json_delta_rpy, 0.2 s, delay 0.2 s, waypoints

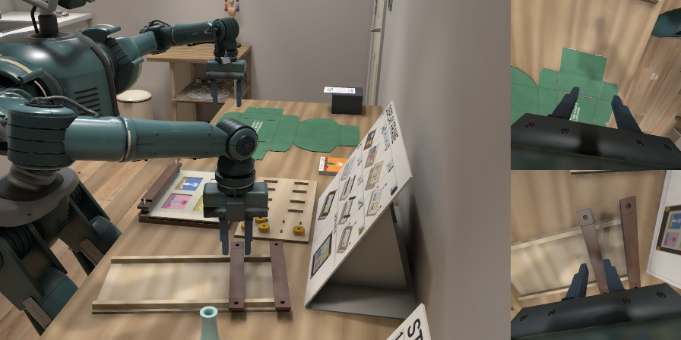R 488 -258 77, 0 0 -100, 98 19 0, 29. L 326 398 155, 0 0 -100, -100 0 0, 60. Base. Camera 660 -1060 588, -16 90 -40, 99 17 0

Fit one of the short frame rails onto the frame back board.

{"right": {"position": {"x": 0.0, "y": -0.2, "z": -24.7}}, "left": {"position": {"x": -0.6, "y": 0.4, "z": -0.2}, "rotation": {"roll": -0.4, "pitch": 0.3, "yaw": 0.1}}}
